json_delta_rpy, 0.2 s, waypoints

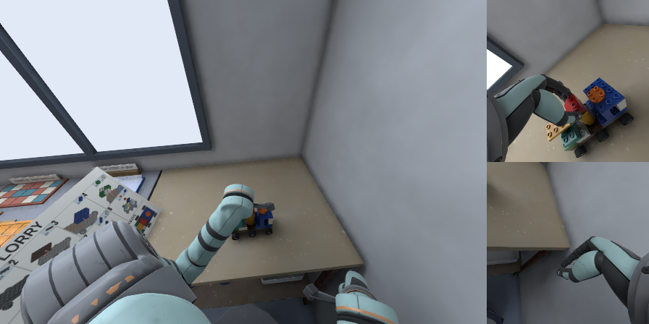R 331 -41 101, 0 0 -100, 100 -8 0, 0, tips 13 31 105, 14 47 106, 5 36 62. L 371 286 124, 11 -10 -99, -68 -73 0, 26, tips 13 -20 104, 19 -58 105, 6 -58 105. Base. Head 40 35. Camera 104 57 623, 58 53 -63, 64 -77 -5

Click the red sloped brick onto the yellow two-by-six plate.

{"right": {"position": {"x": 0.0, "y": 0.2, "z": 0.0}, "thumb": {"thumb_x": -0.1, "thumb_y": -0.7, "thumb_z": 0.5}, "index": {"index_x": 0.0, "index_y": -0.1, "index_z": 0.0}, "middle": {"middle_x": 0.0, "middle_y": 0.0, "middle_z": 0.1}}, "left": {"position": {"x": -0.2, "y": 0.3, "z": -4.0}, "rotation": {"roll": -0.1, "pitch": 0.0, "yaw": 0.0}, "grip": 0.14, "thumb": {"thumb_x": 3.0, "thumb_y": -28.1, "thumb_z": -10.2}, "index": {"index_x": -1.6, "index_y": 15.4, "index_z": -4.8}, "middle": {"middle_x": -1.0, "middle_y": 14.4, "middle_z": -5.8}}}
